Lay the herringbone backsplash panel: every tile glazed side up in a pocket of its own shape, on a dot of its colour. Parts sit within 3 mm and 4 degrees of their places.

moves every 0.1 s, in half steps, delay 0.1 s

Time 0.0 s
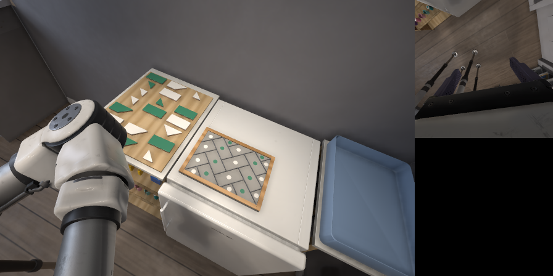C553 R492607210500600500577500436110e463566294

hold
B504501500
B514503500
B527506500
B539509500
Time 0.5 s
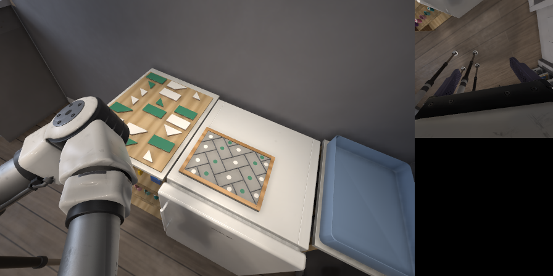C553 R494606213500600500577500436110e464566296

B549511500
B556513499
B559514499
B559514500
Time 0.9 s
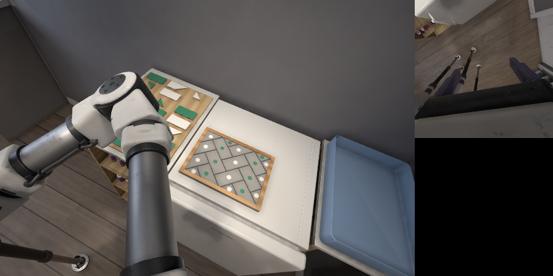C553 R504607233500600500577500436110e474566314

B556513500
B550511500
B540509500
B529507500
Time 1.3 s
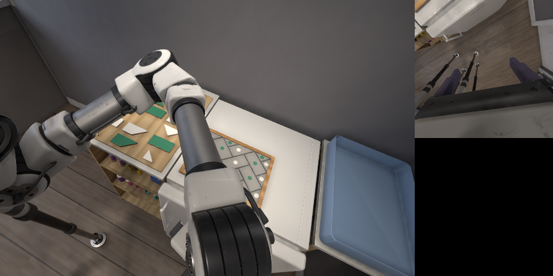C553 R516607255500600500577500436110e485566337

B516504500
hold
hold
hold
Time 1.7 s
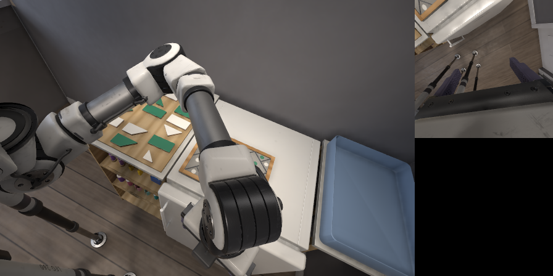C553 R518607260500600500577500436110e489566344

hold
hold
hold
hold
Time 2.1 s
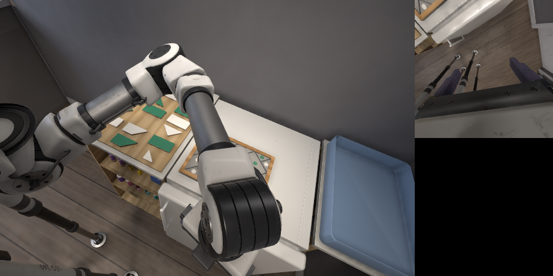C553 R518607260500600500577500436110e489566344

R500502500
R500512500e500512500
R500524500e500524500
R500536500e500536500
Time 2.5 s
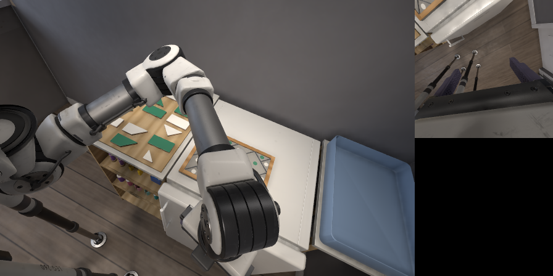C553 R518609260500600500577500436110e489567344

R500546500e500542500
R500552500e501548503
R500546500e501544503
R500540500e500538500
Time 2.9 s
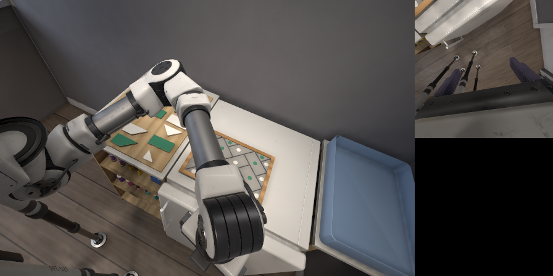C553 R518619260500600500577500436110e489576344

R500536500e498538499
R500540500e500542500
R500542500e500542500
R500542500e500540500
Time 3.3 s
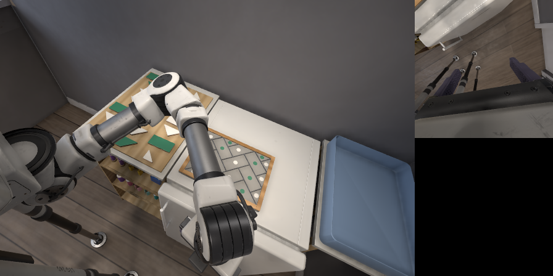C553 R518628260500600500577500436110e489585344

R500538500e500540500
R500540500e500540500
R500540500e500540500
R500538500e500538500
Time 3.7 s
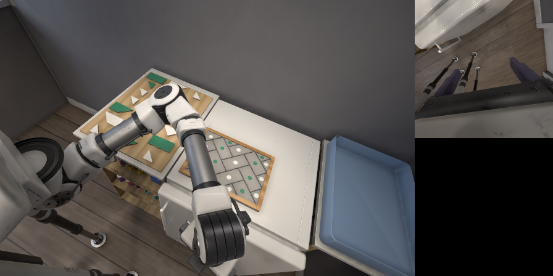C553 R518638260500600500577500436110e489596344

R500536500e500538500
R500530500e498536499
R500520500e499528497
hold
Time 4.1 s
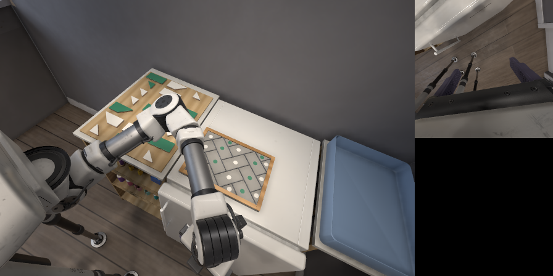C553 R518644260500600500577500436110e489602344

hold
hold
hold
hold
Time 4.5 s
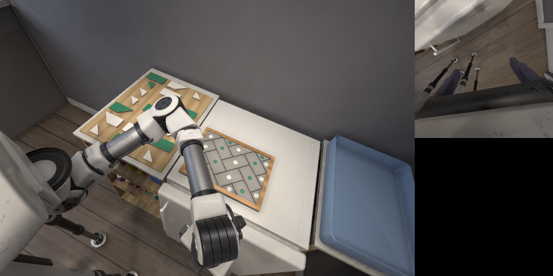C553 R518644260500600500577500436110e489604344

R498502506500498500460
R496502518500496500460
R491504541500492500460
R486508567500486500500
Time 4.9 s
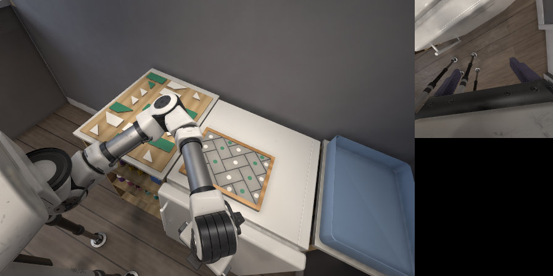C553 R517644263500600500578500437108e488604345

R477510590500482500460
R472510605500478500460
R467512612499476502469
R463512612501476503500
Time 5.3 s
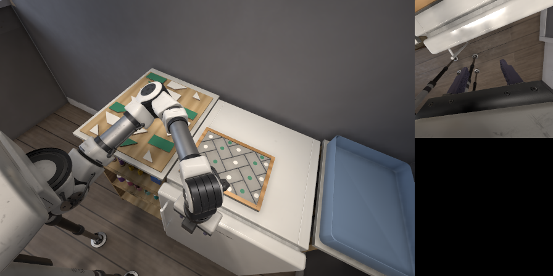C553 R512647283501600500586499449070e476607361

R455514609502476501500e391510568
R450512607502476501500e373492560
R443512602500476500500e368500551
R436512598500476500500
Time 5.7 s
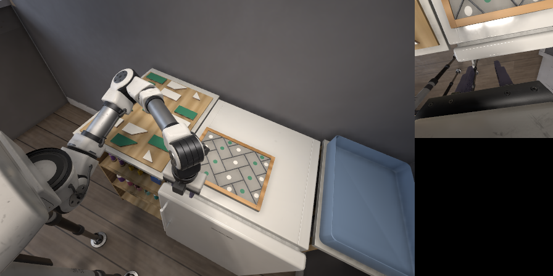C553 R502649307500600500594500466041e452609376

R428512597501476503500e357508530
R418512593501476503500e346500513
R410512588502476501500e338506500
R403512583500476500500e330508482
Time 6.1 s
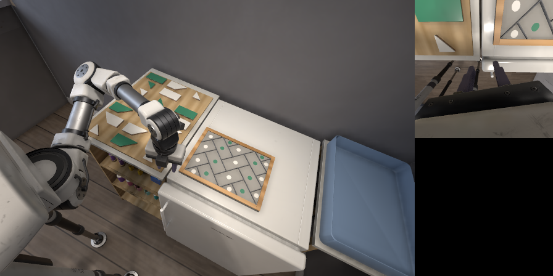C553 R485652328500600500599500484040e420612383

R393512580499476502500e328524468
R384512576501476503500e340546455
R376512575502476501500e340564436
R373512572502476501500
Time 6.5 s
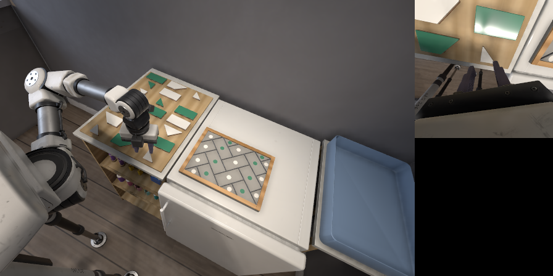C553 R461655345500600500600500502040e383618377

R369510566499476502500
R370510563499478502500e373542382
R369510560501478503500e374484346
R366510557501478503500e396452331
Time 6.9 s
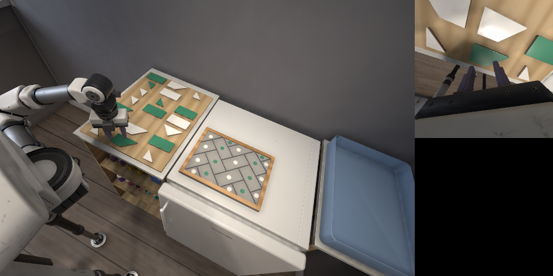C553 R432657360501600499598499519040e352632355

R382506548501480503500e431476365
R409504539502486501500e463508416
R443504526502492501500e484524462
R469502514499496502500e493528491
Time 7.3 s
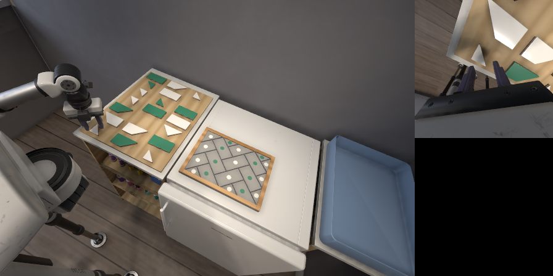C553 R409659369501600500595499532040e335628327

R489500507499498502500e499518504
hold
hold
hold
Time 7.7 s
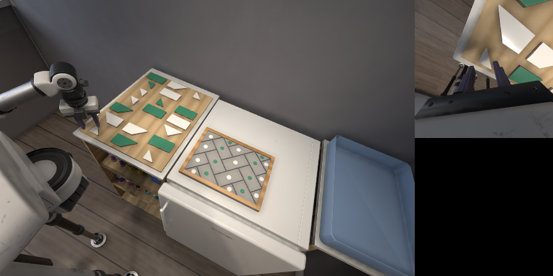C553 R407659370500600500594500533040e334632326

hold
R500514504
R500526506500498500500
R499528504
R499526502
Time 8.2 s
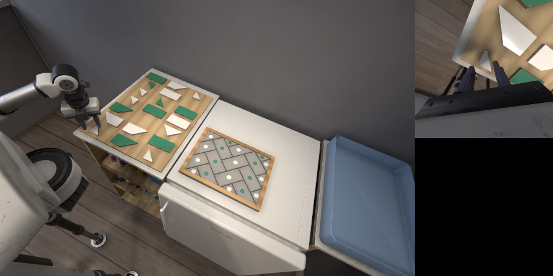C553 R407662371500600500594500533040e334633326

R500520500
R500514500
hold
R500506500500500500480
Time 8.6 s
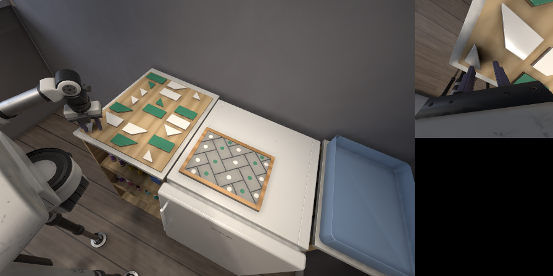C553 R406666371499600500594501534040e334636325

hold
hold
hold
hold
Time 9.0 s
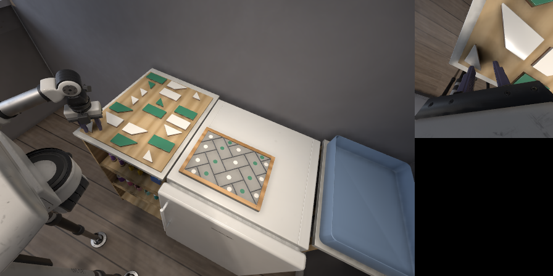C553 R406666371499600500594501534033e334636325

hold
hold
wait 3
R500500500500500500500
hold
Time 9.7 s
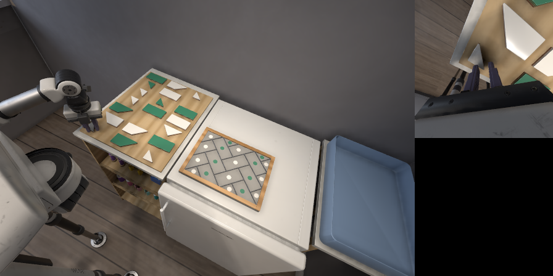C553 R406666371498600500594501534021e334635325

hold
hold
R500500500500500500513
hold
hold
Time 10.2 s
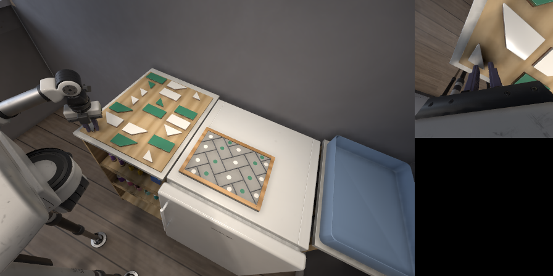C553 R406665371498600500594502534020e334635325

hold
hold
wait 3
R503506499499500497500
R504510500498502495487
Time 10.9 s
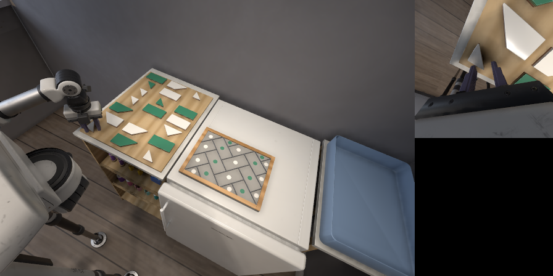C553 R406666371498600500594502534033e334635325

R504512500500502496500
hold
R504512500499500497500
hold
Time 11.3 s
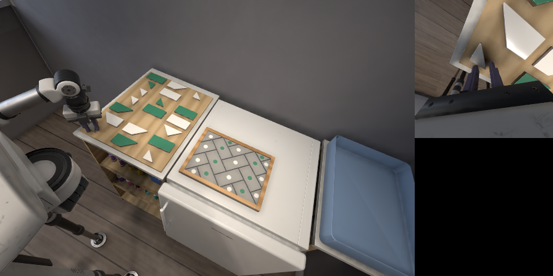C553 R406666371499600500594501534021e334636325

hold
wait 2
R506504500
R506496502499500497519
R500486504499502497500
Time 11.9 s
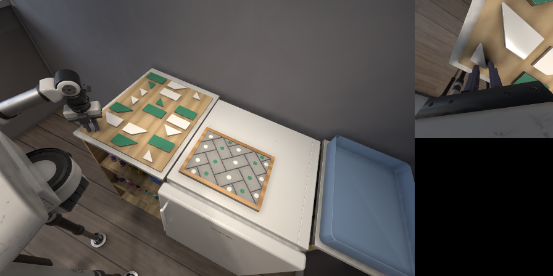C553 R407665371500600499594500534020e334636325

R495480509
R487482517501504498500
R482488525e498482493
R482494525500504500500e496484492
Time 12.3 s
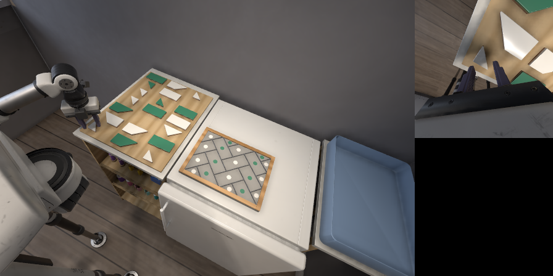C553 R404662374501600499595499531040e334634325

R483500522500504500500e501492498
R490502515e501504503
R495500509e501502503
hold
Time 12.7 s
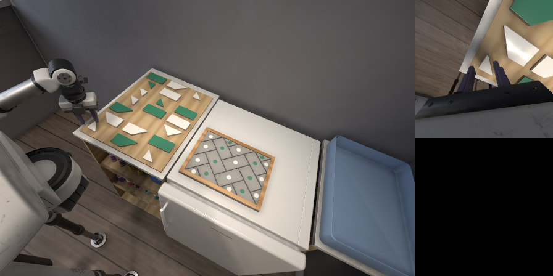C553 R402661378501600499596499530040e334633325

hold
R500500500500502500500
R500500500
hold
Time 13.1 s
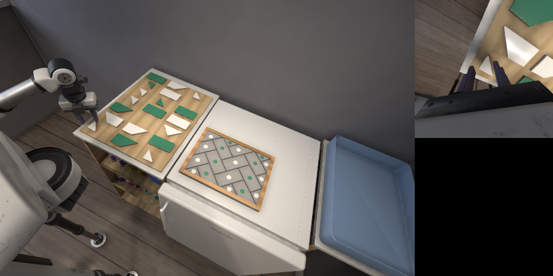C553 R402661378501600499596499529040e334633325

hold
R501504496
R503506491501500503500
R502508488e499510497
R502510488e501522503
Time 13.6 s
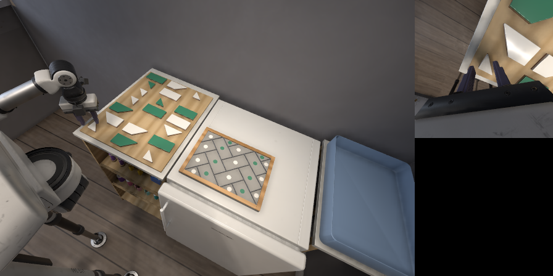C553 R402662376500600500596500529040e334634325

R503514493499502502500
R503516497
R500516500500500500500
R500510500
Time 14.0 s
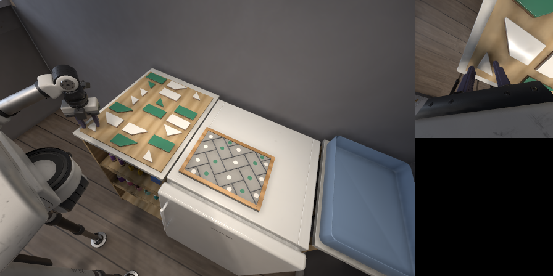C553 R403665375499600500596501528040e334637325

R500504500
hold
R500500500500500500479
hold
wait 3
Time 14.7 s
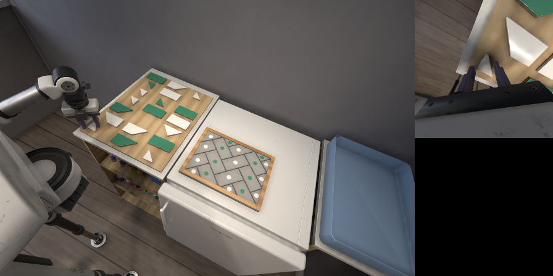C553 R403666375500600500596501528040e334638325

hold
hold
hold
R500486500
R500472500
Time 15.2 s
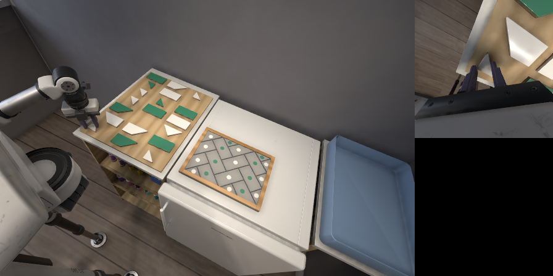C553 R403666375499600500596501528030e334638325

R505456498e503454503
R517448494500502500500e503424497
R542456484500506500500e512394496
R570472473500508500500e523386502
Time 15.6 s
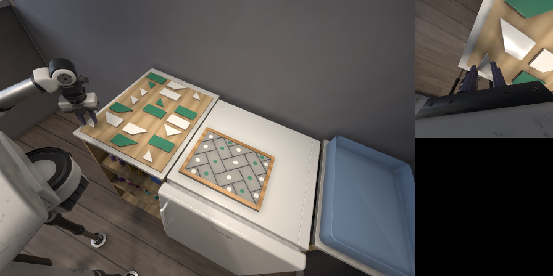C553 R404658374499600500596501528030e335628325

R595486463498512499500e535410532
R612496456498514499500e546440566
R622500454499516497500e559468594
R624500452499516497500e572472604
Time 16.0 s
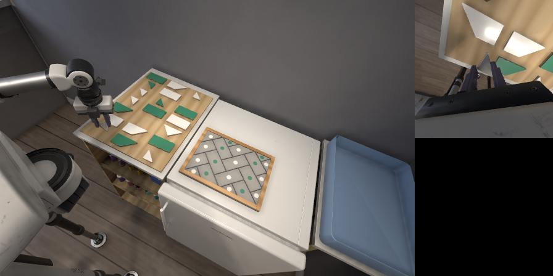C553 R424653367499600500598501520030e342608332

R624500452499516497500e590474608
R624502452501516498500e603486613
R624502452501516498500e624506619
R624502452498516499500e639506607
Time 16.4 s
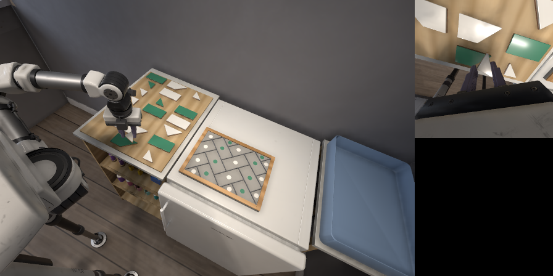C553 R451653357499600500600501508030e361602356

R627502451498516499500e647496587
R626500453501516498500e658512576
R624500452501514498500e656510556
R626502453499514497500e655500532
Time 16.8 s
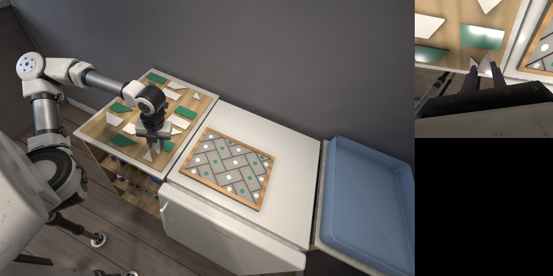C553 R481653345499600500600501494030e402603378

R626500453501516498500e656516522
R626500453501516498500e653520508
R624502452499516497500
R625500450501516498500
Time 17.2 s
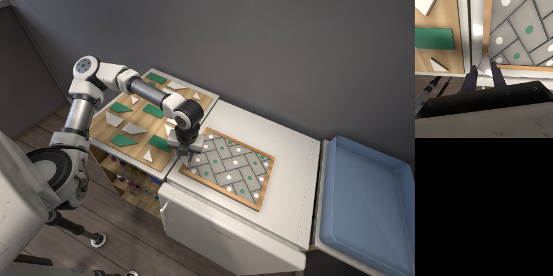C553 R505653336499600500599501485030e427605380

R626502453501516498500
R626506453501516498500
R626512453499516497500
R626516453499516497500
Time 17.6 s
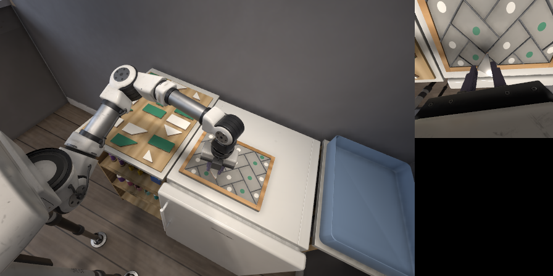C553 R532654326499600500596501473030e456605373

R623524456501514498500
R613526459501514498500
R594524466501512498500
R569522475501508498500
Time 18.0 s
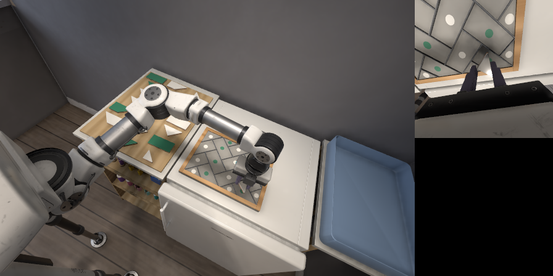C553 R558658316499600499593501463030e479609359

R542516486501506498500
R521508495
R509504499
hold
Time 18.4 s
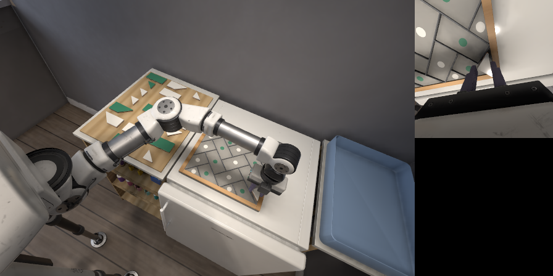C553 R568661312499600500591500458030e487612351

hold
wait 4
R500506500
R503514499
R503516499
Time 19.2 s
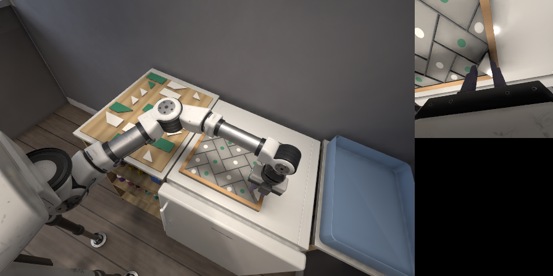C553 R569662312500600500591500458030e488613351

R503514499
R500510500
R500508500
R500506500
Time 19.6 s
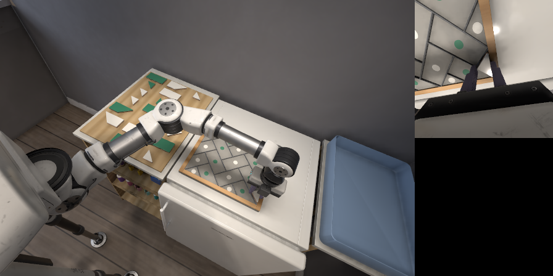C553 R569665312500600500591500458030e488614351

R500504500
hold
R499502502
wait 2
R500502500502500501510
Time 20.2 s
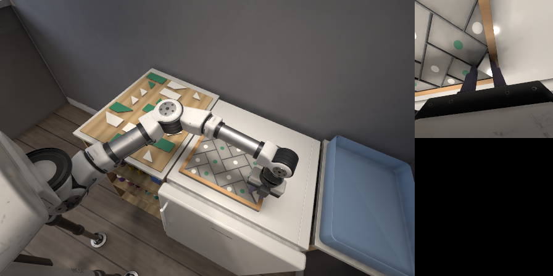C553 R569666312500600500591500458030e488614351

R500502500502500501507
hold
hold
hold
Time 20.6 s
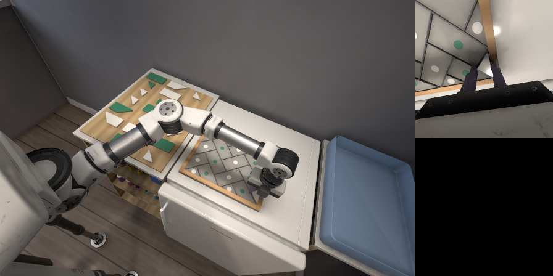C553 R569666312500600500591500458034e488614351

hold
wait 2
R500488500
R500472500
R493456502500498500500
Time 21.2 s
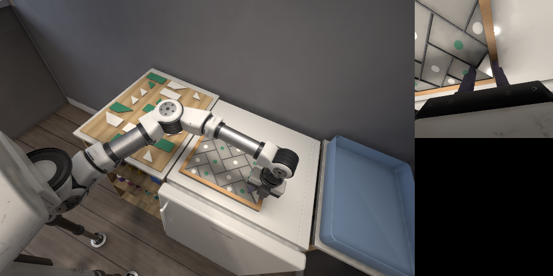C553 R569665312499600500591501458037e488614351

R483448504500496500503
R459458513500490500500
R435472521500486500500
R410484529498480499500
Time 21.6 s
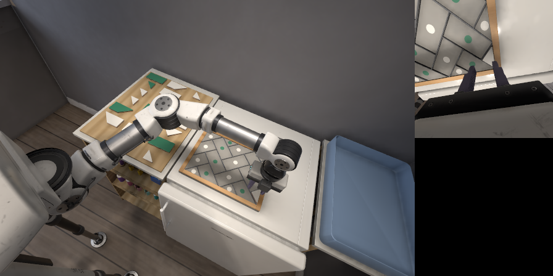C553 R563655314500600501593500463040e481608356

R394494533500476500500
R385500534499474502500
R383500533499474502500
R382500535499474502500
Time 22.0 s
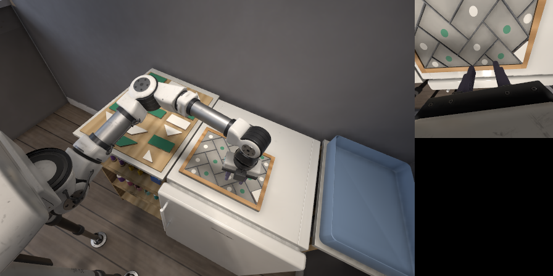C553 R543653320500600500597500478040e466605367

R382500535499474502500
R382502535499474502500e392512543
R382502535499474502500e391526541
R382502535499474502500e384522530
